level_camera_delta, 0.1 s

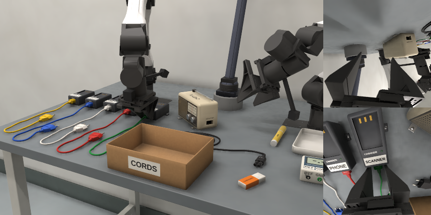R -49 372 1026, 3 100 9, 87 1 -49, 32. L 254 317 990, -62 57 54, -77 -32 -55, 75. Camera 1169, 0 32 95, 100 1 0

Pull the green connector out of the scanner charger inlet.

R502500499500500499477 L500500500
